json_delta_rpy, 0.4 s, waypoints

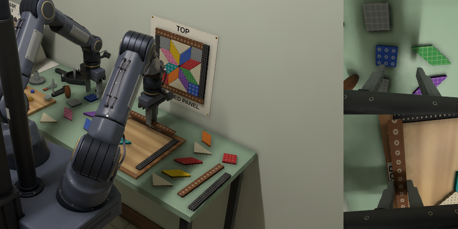R 536 -11 50, 0 0 -100, -100 0 0, 23. L 533 306 54, 0 0 -100, -8 -100 0, 61. Camera -583 -903 991, 69 49 -54, 61 -79 5

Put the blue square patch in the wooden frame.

{"right": {"position": {"x": -11.8, "y": 3.3, "z": -11.8}, "rotation": {"roll": 0.0, "pitch": 0.1, "yaw": 0.0}, "grip": 0.17}, "left": {"position": {"x": 17.9, "y": 34.7, "z": -9.7}, "rotation": {"roll": 0.3, "pitch": -0.2, "yaw": -0.4}}}
